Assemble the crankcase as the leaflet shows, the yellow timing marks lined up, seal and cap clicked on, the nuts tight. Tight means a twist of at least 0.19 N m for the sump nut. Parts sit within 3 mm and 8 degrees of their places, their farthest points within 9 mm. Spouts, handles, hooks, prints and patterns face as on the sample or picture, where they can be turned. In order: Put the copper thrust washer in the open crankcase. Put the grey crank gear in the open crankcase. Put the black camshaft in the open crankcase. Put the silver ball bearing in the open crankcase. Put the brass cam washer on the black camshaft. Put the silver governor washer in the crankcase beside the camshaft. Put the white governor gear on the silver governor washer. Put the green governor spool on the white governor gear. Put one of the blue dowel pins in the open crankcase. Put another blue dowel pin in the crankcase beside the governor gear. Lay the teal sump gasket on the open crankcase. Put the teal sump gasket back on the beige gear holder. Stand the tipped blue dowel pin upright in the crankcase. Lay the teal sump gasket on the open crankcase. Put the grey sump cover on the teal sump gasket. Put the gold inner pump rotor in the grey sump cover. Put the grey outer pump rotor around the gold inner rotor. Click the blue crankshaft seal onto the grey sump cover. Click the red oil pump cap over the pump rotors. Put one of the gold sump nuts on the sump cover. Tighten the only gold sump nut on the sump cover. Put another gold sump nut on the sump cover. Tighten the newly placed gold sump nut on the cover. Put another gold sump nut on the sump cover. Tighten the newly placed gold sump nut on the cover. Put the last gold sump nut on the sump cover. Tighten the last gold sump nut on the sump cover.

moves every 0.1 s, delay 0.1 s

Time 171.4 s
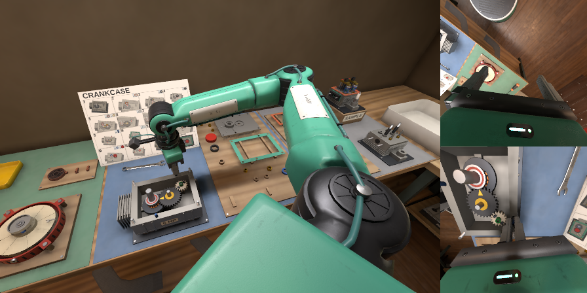C542 R464631362500600500455500589006e554563383 L372548244500600500434500425110e381510152 E451542

R500507499
R500506500
R501507500
hold
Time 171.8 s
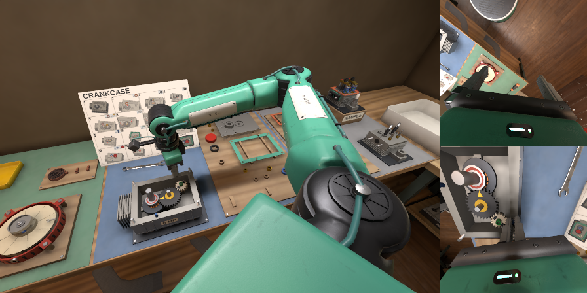C542 R464632362500600501455499589006e553564384 L372548244500600501434500425110e380510153 E451542

hold
hold
R502506500500500500510
hold
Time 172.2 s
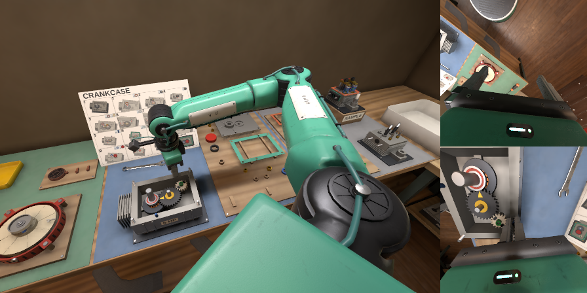C542 R464632362500600501455500589008e553564383 L372548244500600500434500425110e381510153 E451542

hold
hold
R501497499
R501492499
